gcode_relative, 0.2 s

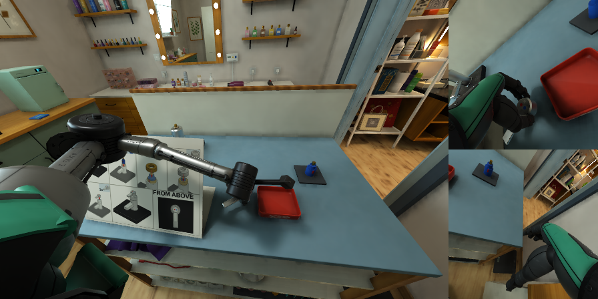R 381 -309 121, -1 -1 -100, 100 -1 -1, 96, tips 15 -12 123, 21 106 124, 4 106 125, -13 107 122, -28 104 102. L 445 141 52, 1 1 -100, -91 -41 -1, 31, tips 15 -17 124, 24 -62 125, 6 -63 126, -10 -43 56, -22 -42 51. Base. Head 27 32. Camera 150 41 489, 69 38 -62, 45 -89 -5

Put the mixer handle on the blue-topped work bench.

T1 G91 G1 X0.0 Y-0.1 Z0.3
T2 G91 G1 X0.2 Y0.1 Z-18.4 A0.1 B0.1 C-1.4 S15.8
